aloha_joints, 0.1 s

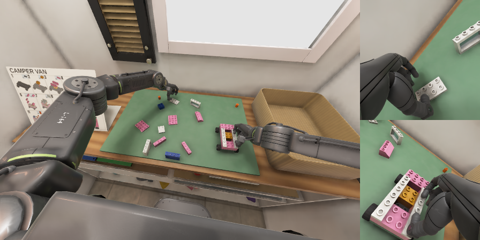R joints 93 68 -115 135 37 -56 89, 433 -190 68, 0 17 -99, 100 2 0, 21, tips 13 16 89, 14 62 91, 5 37 62, -9 34 55, -18 33 50. L joints 86 26 -108 56 106 -34 2, 688 134 46, -6 -13 -99, -90 43 0, 23, tips 13 -15 91, 13 -64 92, 5 -37 62, -8 -33 55, -18 -32 50. Torso joints 675. Base. Head 8 51. Camera 127 11 539, 62 9 -78, 15 -99 0
[1.507, 0.451, -1.892, 0.973, 1.855, -0.596, 0.028, 0.28, 0.013, -0.015, 0.091, 0.013, -0.064, 0.092, 0.005, -0.037, 0.062, -0.008, -0.033, 0.055, -0.018, -0.032, 0.050, 1.625, 1.180, -2.011, 2.359, 0.642, -0.983, 1.546, 0.26, 0.013, 0.016, 0.089, 0.014, 0.062, 0.091, 0.005, 0.037, 0.062, -0.009, 0.034, 0.055, -0.018, 0.033, 0.050, 0.675, 0.000, 0.000, 0.000, 0.148, 0.895]

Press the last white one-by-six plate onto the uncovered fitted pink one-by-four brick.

[1.512, 0.455, -1.895, 0.982, 1.852, -0.594, 0.035, 0.28, 0.013, -0.015, 0.091, 0.013, -0.064, 0.092, 0.005, -0.037, 0.062, -0.008, -0.034, 0.054, -0.017, -0.032, 0.050, 1.635, 1.192, -2.003, 2.375, 0.650, -0.993, 1.542, 0.32, 0.014, 0.012, 0.092, 0.014, 0.064, 0.092, 0.005, 0.037, 0.062, -0.009, 0.034, 0.055, -0.018, 0.033, 0.050, 0.675, 0.000, 0.000, 0.000, 0.146, 0.895]
